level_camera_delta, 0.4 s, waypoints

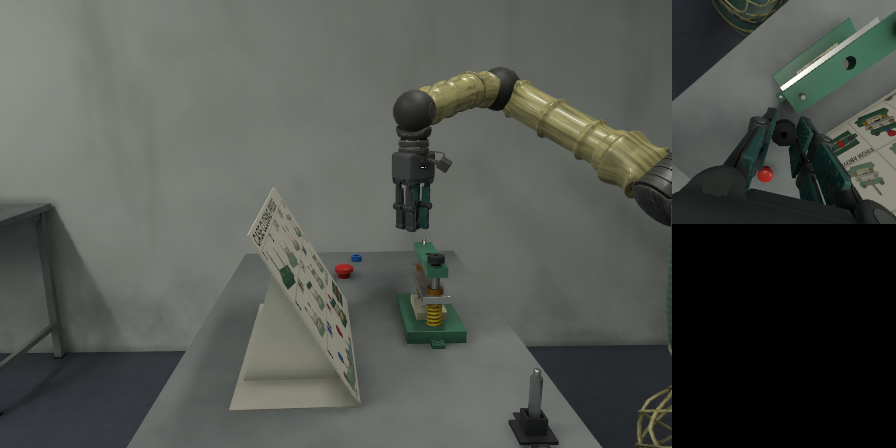R 160 254 1127, 0 100 0, -79 0 -61, 27. Camera 439, 0 22 97, 100 2 0

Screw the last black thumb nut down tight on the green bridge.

R503491473500487500485
